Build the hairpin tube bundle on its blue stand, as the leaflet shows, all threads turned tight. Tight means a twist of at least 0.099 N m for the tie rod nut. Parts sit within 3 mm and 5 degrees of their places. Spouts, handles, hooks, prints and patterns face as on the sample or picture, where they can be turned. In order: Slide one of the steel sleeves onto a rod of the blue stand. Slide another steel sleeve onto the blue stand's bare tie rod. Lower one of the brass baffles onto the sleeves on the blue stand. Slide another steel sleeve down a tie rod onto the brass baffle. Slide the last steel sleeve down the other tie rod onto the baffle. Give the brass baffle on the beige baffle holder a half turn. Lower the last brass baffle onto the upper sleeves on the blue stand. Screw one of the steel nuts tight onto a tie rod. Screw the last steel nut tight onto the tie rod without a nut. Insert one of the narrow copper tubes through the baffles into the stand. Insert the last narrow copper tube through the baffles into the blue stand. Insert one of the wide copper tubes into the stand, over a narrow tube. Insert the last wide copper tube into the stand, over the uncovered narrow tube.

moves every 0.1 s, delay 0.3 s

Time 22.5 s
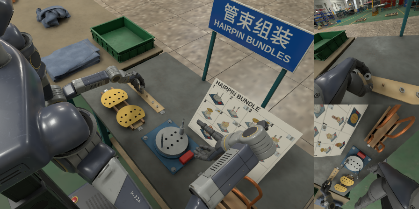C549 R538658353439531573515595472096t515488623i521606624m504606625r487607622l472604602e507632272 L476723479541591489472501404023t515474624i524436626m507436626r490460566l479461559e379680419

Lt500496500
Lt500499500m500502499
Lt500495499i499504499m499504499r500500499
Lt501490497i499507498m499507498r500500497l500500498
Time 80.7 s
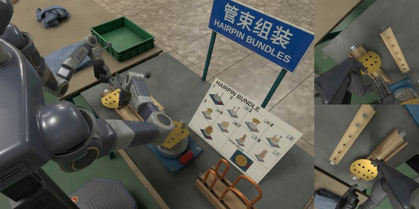C549 R449700456436531570515595472096t515464606i521630607m504631608r488631604l470624585e499649354 L436701470561530427525405482027t515481626i515423626m506456578r490460567l479461560e379674432

Lt501510491i503490493m500477494r501459493l494440486
Li503496497m500490496r502485493l499472481
Lt501501498m500494497r501492496l500490490
R500503498 L500503499
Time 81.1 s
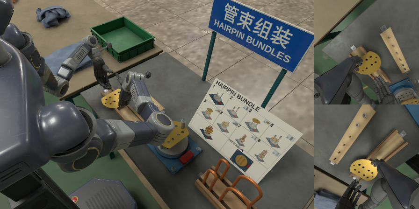C549 R449700456436531570515595472096t515464606i521630607m504631608r488631604l470624585e499649354 L436701470562530427525405482096t514533610i518374610m504379613r486388613l471404604e379674432

R501510499500499500500 L500510499
R501516499 L500515498500499500500
R501519499501499500500 L500518498
R501519499 L499517498501499500500
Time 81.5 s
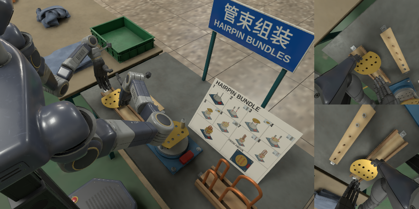C549 R449701456436531570515595472096t515464606i521630607m504631608r488631604l470624585e499649354 L436702471562530427525405482096t515536606i521371607m504370608r487370605l470376585e379674432

R501514499500499499500 L499513498
R500508500 L501507497
R498503502i503501499 L503502496
R496501504i504502499 L504500495
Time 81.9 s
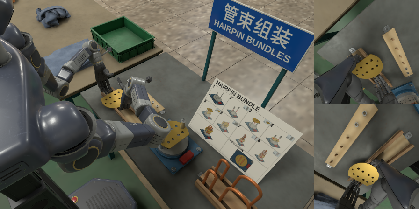C549 R449709457434530569516595473096t515464606i520629607m504631608r488631604l470624585e496653354 L436709470562530428525405482096t515536606i521371607m504369608r487369605l470376585e379675430

R495501505 L505500495
R496500505i505502500 L504499495
R498500503i506501500 L503499496
R499496502 L502495497r500501500
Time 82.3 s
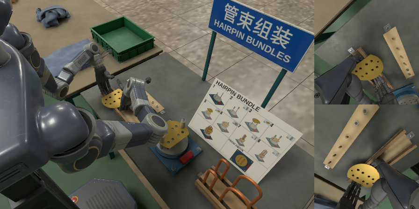C549 R448711457434532568517595472096t515464606i518629607m504631608r488631604l470624585e494653356 L437712469562531428525405482096t515536606i521371607m504369608r487369605l470376585e380675429

R500488501i507499501m500498501e505495501 L501488497m500501501
R501480501m500497501e508492500 L501481497m500502501r500502501
R501476499r500499501e508492498 L502478497i500502502
R503470496502501501500i504498501m500496502r500498501e511492495 L505472494500501500500
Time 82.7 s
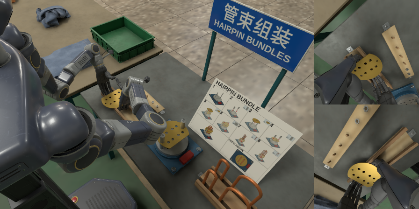C549 R447711458435533568517594471096t515464606i519631606m504632607r488632604l470624585e493652357 L438711468562531428526405481096t515536606i521369606m504368608r487368604l470376585e380676428

R506462491501502501500i501498501e517489491 L510463490500502500500i500503502m500502501r500503501e493493514
R511456486501503500500i500498501m500496502e520487487 L515458486500503500500r500503502e485487522
R515454482501503500500m500496502r500498502e521487484 L517458483499503500500i500504502m500502501e486484524
R520460478501502501500i498499501e521489479 L522463479499503499500m500502501e492485522
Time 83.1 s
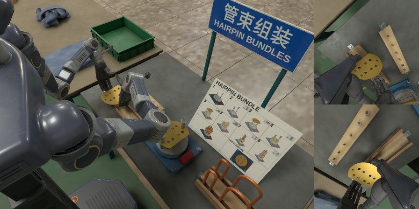C549 R448702458435532569516595472096t515464606i525631607m504632607r488632604l470624585e498649356 L439702467562531428526405481096t515536606i521368606m504369608r487368604l470376585e380675429

R526469474501502501500e520493473 L528470473e496486519
R531478469i497499500e518497467 L533479468500502499500i500502502e498487517
R534485466i497499500r500498501e515500463 L536488466e501486517
R535491465i497499500e512502462 L536492465499500500500e507489514
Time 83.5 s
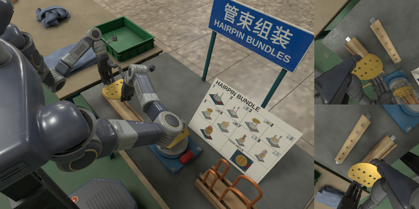C549 R456685451438532572515595472096t515464606i525630607m504630608r488631604l470624585e507644349 L447685461559532426525405480096t515536606i521370607m504370608r487369604l470376585e375670438

R535493465i497499501r500498501e509502462 L535493466e516495509
R534493466m500499500e507501463 L535494466e522499505
R535492466e505500464 L535494466e525498504
R535492465m499500500e503499465 L535494465m501500500e527497503
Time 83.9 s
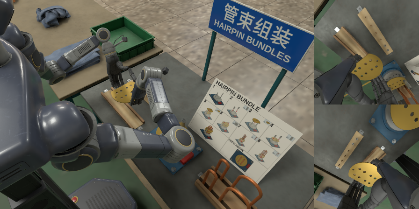C549 R471679438439531573515595472096t515464606i522630607m504629609r487631604l470624585e514643333 L463679447557531424525405480096t515536606i521370607m504370609r487370605l470376585e375664445

R535493465m500501500e501499466 L535494465m500500499e529495503
R534493465e500498468 L535494466e530494503
R534493466e499497470 L535494466e532493502
R534494466i500498501e498497473 L535494466i499502501
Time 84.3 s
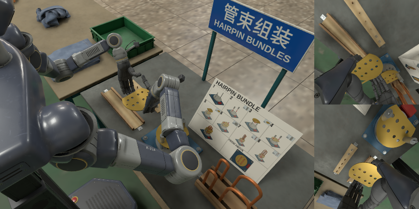C549 R487676423439531573515595472096t515464606i520630607m504629609r487631604l470624585e516644317 L479676432557531424525405480096t515536606i521370607m504370609r487370605l470376585e385663447

R534495465m500501500e496497474 L534496466m500500501r500501501e535495494
R533496465r501498502e496497476 L533498466e534495491
R533498465e496497479 L533499465e533492492
R531499466e496497481 L531500466e532491492
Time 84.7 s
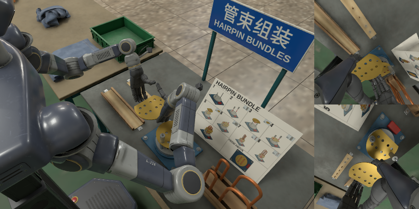C549 R503674409439531573515595472096t515464606i520630607m504630609r487631604l470624585e516643303 L495674418557531424525405480096t515536606i521370607m504370607r487369605l470376585e399660448

R529500467i500499502e496496484 L529500468e530491490
R524500473e497496488 L524500473e525492490
R516499481 L516500481e518493492
R508499489r501497501 L508500489
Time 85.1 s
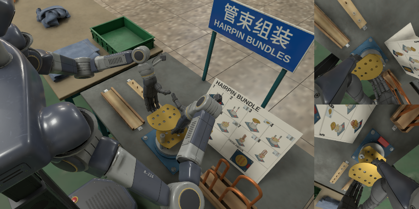C549 R518674394439531573515595472096t515464606i521630607m504631608r487632604l470624585e514642292 L510674403557531424525405480096t515536606i521370607m504369608r487369604l470376585e414657444

R501498496 L502499496i500502502
Ri500497501
hold
R498498500 Li500503502
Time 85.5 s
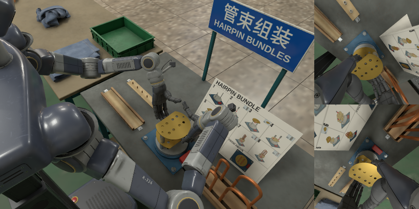C549 R527675384439531573515595472096t515464606i521630607m504631608r488631604l470624585e513640288 L519675393558531424525405480096t515536606i521370607m504369608r487369605l470376585e422654441

Rr500498502 L499499499r501502501
hold
hold
Rr499498501 Lm499501500
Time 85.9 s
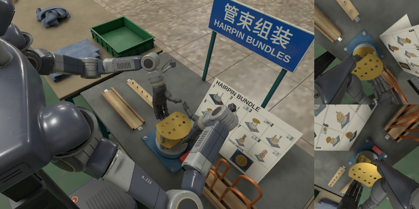C549 R527675384438531572515595472096t515464606i521629607m504631608r488630604l470624585e512640288 L519675394558531424525405480096t515536606i521370607m504369608r487369605l470376585e422654441

R497500500501501500500i500499501 L498500500500501500500
R497503499501502501500 L499502499501502501500
R498504499501502501500 L500502498501502501500r500501500
Ri500499501 Li500502501
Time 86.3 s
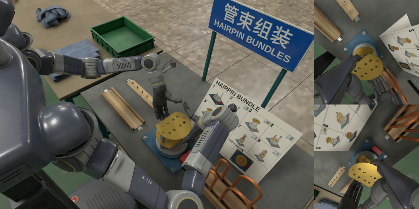C549 R527675384439531573515595472096t515464606i521629607m504631608r487630605l470624585e512640288 L519675393558531424525405480096t515536606i521370607m504370608r488369605l470376585e423654441

R498499500500501500500
L498499501
Rr500499501 Lr499501501
L498499500
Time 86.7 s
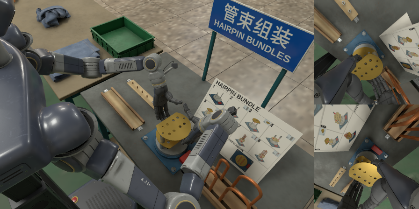C549 R527676384440529574513595473096t515464606i521630607m504631608r487631604l470624585e511642287 L519676393555533423525406478096t515536606i521370607m504370608r488369604l470376585e424654440

Lm501500500
R498499500i499498501 Lr500501501
R498500500 L498500500
R497503500501500500500 L497502500501500500500
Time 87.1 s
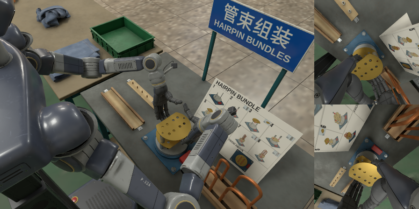C549 R527676384440529575513595473096t515464606i521630607m504631608r487631604l470624585e511642287 L519676393556532423525406478096t515536606i521370607m503370608r487369604l470376585e424654440

R497504500r501498502 L497504500
R497504500 L498504500
R498503501 L498503500m500500501
Lr500501501
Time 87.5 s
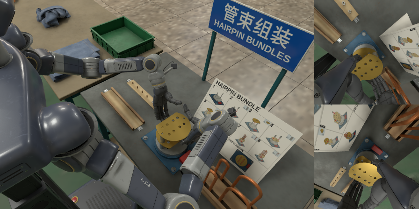C549 R527677384440529575513596474096t515464606i521630607m504631608r487631604l470624585e511643287 L519677393556533424525406477096t515536606i521370607m504370608r487369604l470376585e423654440

Ri500498501r500497501
Lm500501500
hold
R498499500 L499499500r500502501
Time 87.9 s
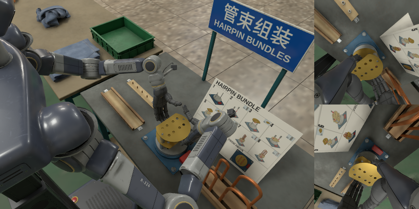C549 R527678384440529575513596474096t515464606i521630607m504631608r488631604l470624585e510644287 L519679393556533424525406477096t515536606i521370607m504369609r487369604l470376585e423655440

R499501501499499501500i500499501 L500501500499500501500
R499503501498499502500 L500502500
R499503501499500501500i500500501 L499503500
R501503497 L496503503i499502501
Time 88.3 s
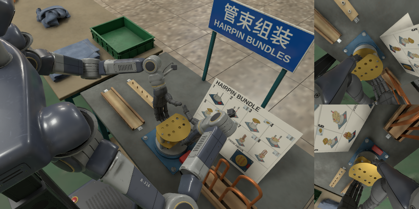C549 R527679384440529575513596474096t515464606i521629607m504631608r488630604l470624585e510644287 L519679393555533424525406478096t515536606i521370607m504370608r487369604l470376585e423655440

R504501491 L491501508
R507493485i500499500r500499501 L486493513
R508482482i500500499r500501500 L482483514i500499499r500499500
R507478483i500501499r500502499 L483479511i501498499r500499499
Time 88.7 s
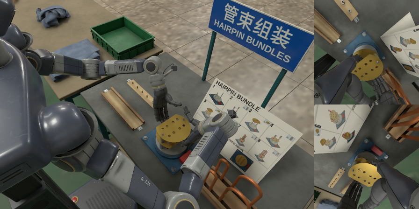C549 R528680383439529574511595473096t515464606i521629608m504631608r488629605l470624585e511644288 L519680394555533423526406478096t515536606i521372608m504370608r487370605l470376585e423655440

R504482487e503489493 L487482508e495496509
R501488493 L492489504499500500500e498496507
R499494497 L496495502e500497503
L498498500500500500500
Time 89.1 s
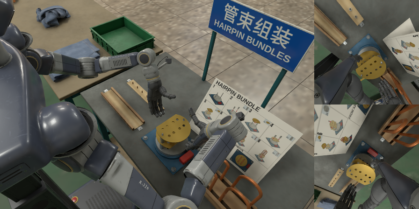C549 R532674376439529574511595472096t515464606i521630607m504631608r488630605l470624585e510641284 L512673399555533424526406478096t515536606i521371607m504370608r487370605l470376585e418656443

hold
hold
hold
hold
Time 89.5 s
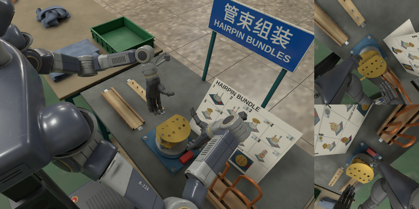C549 R532672375439529574511595472096t515464606i521630607m504631608r488630605l470624585e511639283 L511671400555533424526406479096t515536606i521370607m504370608r487370604l470376585e417655445

R497499502 L498499502
hold
hold
L498500500
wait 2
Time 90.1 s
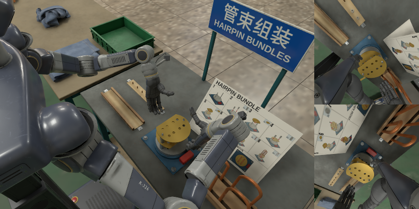C549 R532672375439529574511595472096t515464606i521630607m504631608r488630605l470624585e511639283 L511671400555533423526406479096t515536606i521370607m504370608r487370604l470376585e417655445

Lt500499502i499502503m500504502
Lt501493507i497509508m499525507r500516508l500503503
Lt501486512i495518514m500565496r500556508l502528518
Lt499480513i495518512m502574473r502583479l506568511
Lt499484509i497516508m503553460r502566459l509577477
Lt500490505i499509504r503530457l506549458
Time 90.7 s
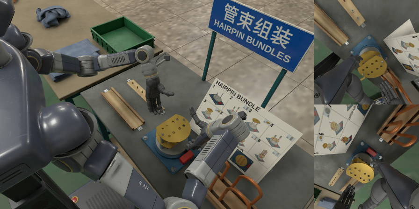C549 R532672375439529574511595472096t515464606i521630607m504631608r488630605l470624585e511639283 L511672400555533424526406479096t515534609i520373610m504379612r487374607l470377586e417655445

Ll503515468
Lt500498501
Lt500493502i500503501l501500494
R500495494 L498502504503502500500t500484502i500511502
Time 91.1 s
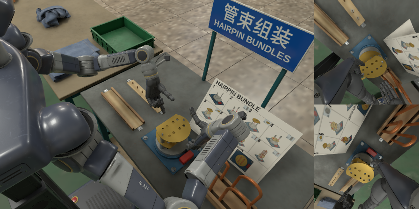C549 R532672375439529574511595472096t515464606i521630607m504631608r488630605l470624585e511639283 L511672400555533423526406479075t515514622i515393623m506455578r489459574l478460574e417655445

R503490485 L497506509506506499500t500485500i500511501
R506484475500499499500 L496509513509509499500t500490496i500513497
R508479468 L496512516512511499500t500492492i500512491
R508479468499499499500 L496514518514512499500t501489484i501514483
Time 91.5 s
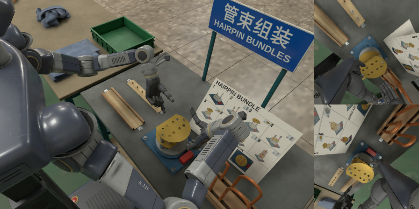C549 R532671374439529574511595472096t515464606i521630607m504631608r488630605l470624585e511639282 L511672401554534423526406477063t515505625i515399625m507456575r490460566l479461560e417654445

R507481471499499499500e498485487 L496514518514513498500t501491486i501511486
R505486479500499499500 L496514518514513498500t501489490i501509492
R503491486 L496514517513512499500t501489496i501510498
R500494493 L496514517513512499500t501489499i501505500
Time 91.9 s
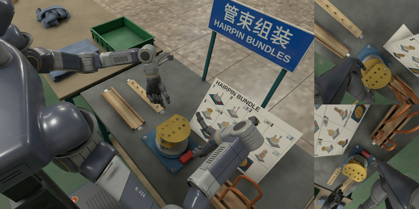C549 R536663361439530573513595472096t515464606i521630607m504631608r488630605l470624585e509635276 L509678408543547422520412458037t516489616i516419615m507456575r490460566l479461560e418651447

L496514517514513498500i500505500
R499499500 L496514517514512498500t499503500i500502499m500500499r500500499
L496514517514512499500t499507500i500502500
L495514517514512499500t500499500i500502500e500493505
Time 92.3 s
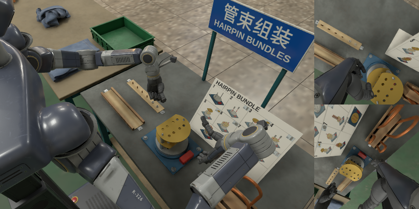C549 R538659354439530573514595472096t515464606i521630607m504631608r488630605l470624585e508632273 L508685416529561426507422438017t517476606i517431608m507456575r490460566l479461560e419648449

L495514517513512499500t500497500e498494505
R498499500 L496514516513513498500t501496500e498496504
L496515516514513498500t500498499i500503499
L495515516514512498500t501492497i502509497m500500497r500499498l500500498
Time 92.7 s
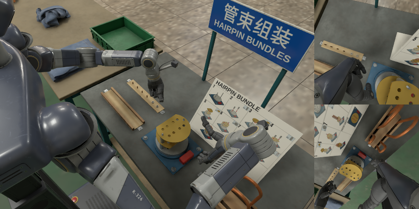C549 R538659354439530573514595472096t515464606i521630607m504631608r488630605l470624585e508632273 L506692424517576437493437423018t517477607i517433607m507456574r490460566l479461559e418646451

L495516516513512499500t500501500i500501500m499500500r500500501l500500501
L495518516513512499500t500501501i499496501r500500501l500500501
L495519516514512498500m500500502
L495520515514512498500
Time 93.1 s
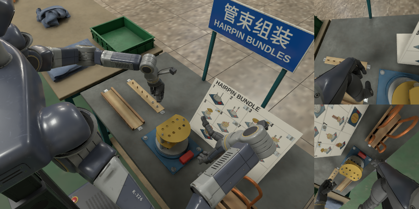C549 R538659354439530573514595472096t515464606i521630607m504631608r488630605l470624585e508632273 L504700432508587451475455414010t517471605i518438606m507456573r490460565l479461559e416645453

L495521515513512498500e495501502
L495522516513512498500
L495523516514513499500
L495524515513512499500
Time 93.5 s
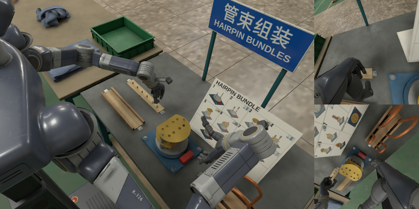C549 R538659354439530573514595472096t515464606i521630607m504631608r488630605l470624585e508632273 L502709439501595470458473413012t517472606i517434607m506456574r490460566l479461560e414646453

L495523514512511498500
L495519511509508498500
L496512507506505499500e500501500
L498506504503503500500
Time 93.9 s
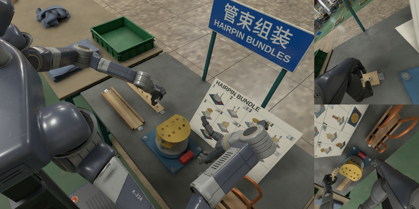C549 R538659354439530573514595472096t515464606i521630607m504631608r488630605l470624585e508632273 L501719447499599489442491419013t517472606i517434607m506456574r490460566l479461560e411648454

hold
hold
L499506500501500499500
L499513500
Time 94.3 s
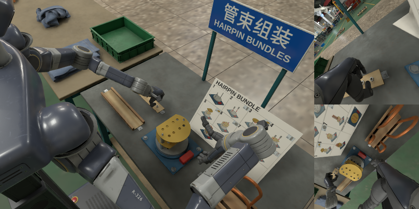C549 R538659354439530573514595472096t515464606i521630607m504631608r488630605l470624585e508632273 L500726451499600500434499425013t517472606i517434607m506456574r490460566l479461560e410649454

L498516500
L499515501
L499511501500501499500
L499507500
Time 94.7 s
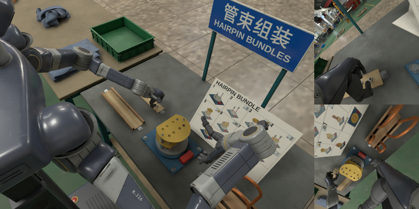C549 R538659354439530573514595472096t515464606i521630607m504631608r488630605l470624585e508632273 L500729451500600501434500425013t517472606i517434607m506456574r490460566l479461560e410650452

L498503500
hold
hold
hold
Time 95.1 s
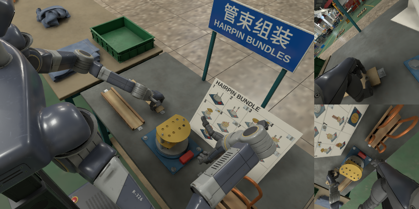C549 R538659354439530573514595472096t515464606i521630607m504631608r488630605l470624585e508632273 L500734451501600501433501426013t517472606i517434607m506456574r490460566l479461560e410653451

Lt500495500i500504500
hold
Li500504500
Li500504500
Li500504500
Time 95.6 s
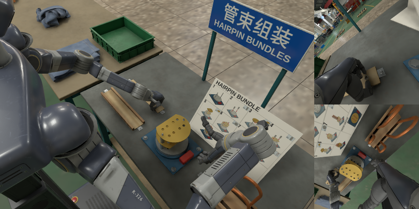C549 R538659354439530573514595472096t515464606i521630607m504631608r488630605l470624585e508632273 L500734451501600501433501426009t517470606i518435607m506456574r490460566l479461560e410653451

Lt500499500i500504500
Lt500497500i500504500
Li500504500
Lt500500499i500501499m500500499l500500499
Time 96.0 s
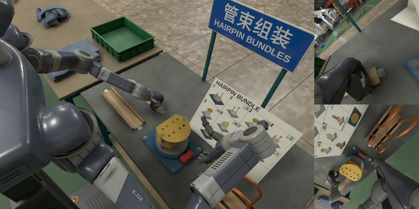C549 R538659354439530573514595472096t515464606i521630607m504631608r488630605l470624585e508632273 L500734451501600501433501426004t517467606i518440607m506456574r490460566l479461560e410653451

Lt501498498i501503498m500500497r500500497l500500497
L499498500l501500497
L499494500t501496499m500500497r500500497
L499491500i500503499m500500497r500500497l501499498
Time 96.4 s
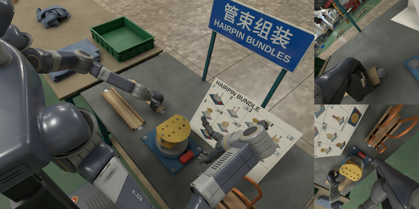C549 R538659354439530573514595472096t515464606i521630607m504631608r488630605l470624585e508632273 L500734451501600501433501426003t517467606i518442608m506456574r490460566l479461559e410653451

L499490500m500500497l500500498e502494504
L499485500i500504499m500500497r500500497l500500498e502492505
L499477499m500500497r500500497l500500498e500491507
L502470492500499500500e504490505
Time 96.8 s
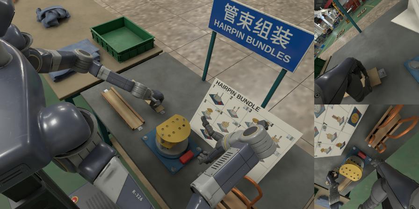C549 R538659354439530573514595472096t515464606i521630607m504631608r488630605l470624585e508632273 L500732451501600501433501426002t518466606i518442608m507456569r490460562l479460556e410652451

L508465480500498500500t500496498i501504498m500499498r500499498l500499498e513489501
L514464469500498500500e522489496
L516467464500497500500e527490491
L517468463500497500500m500500499r499498499l500499500e530490488
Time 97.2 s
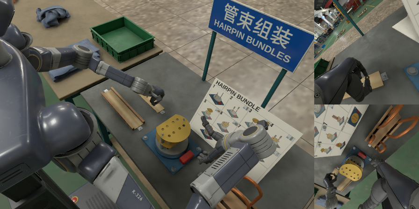C549 R538659354439530573514595472096t515464606i521630607m504631608r488630605l470624585e508632273 L501721448501600501434501425002t518466606i518442608m507456566r490460559l479460553e410648454

L516468463500497500500e531489485
L516469464500497500500e531488483
L517469463500497500500e532487480
L519474462500498500500e533488475
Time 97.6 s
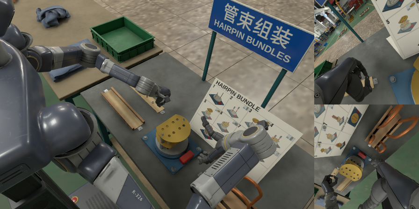C549 R538659354439530573514595472096t515464606i521630607m504631608r488630605l470624585e508632273 L509706433501600501437501422002t518466606i519442608m507455565r490458557l478459552e421644451

L523480460500498500500e533488469
L525489461e532490464
L525497463e527493462
L521501470e520495466
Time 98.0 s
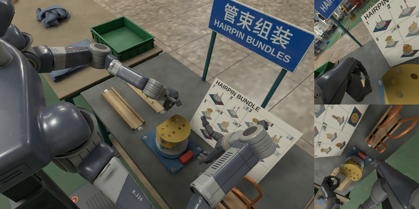C549 R538659354439530573514595472096t515464606i521630607m504631608r488630605l470624585e508632273 L518694416501600501440501420002t518466606i519442608m507455564r490458557l478459552e435638442

L514502480
L507502490
L502501496
L499499500
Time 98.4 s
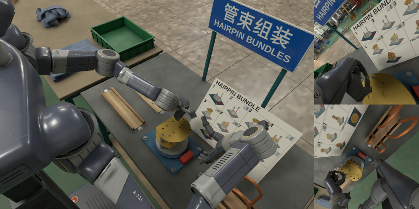C549 R539659354439530573514595472096t515464606i521630607m504631608r488630605l470624585e508632273 L528693401500600501441501419002t518466606i519442608m507455564r490458557l478459552e447635426

hold
hold
hold
L498502500
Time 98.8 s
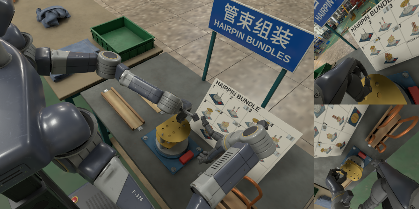C549 R538659354439530573514595472096t515464606i521630607m504631608r488630605l470624585e508632273 L530693399501600501441501419002t518466606i519442608m507455564r490458557l478459552e449634423

L498504500
L498504500
L498503500500502500500
L499502500500513500500
L499501501500527500500
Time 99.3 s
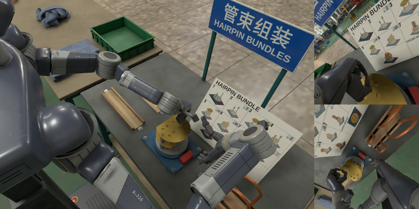C549 R538659354439530573514595472096t515464606i521630607m504631608r488630605l470624585e508632273 L530695399501600501441501419002t518466606i519442608m507455564r490458557l478459552e449635423

L499500501499540500500e482500535
L499500501500547501500
L500500501500546500500
L499500500500543500500e487493522
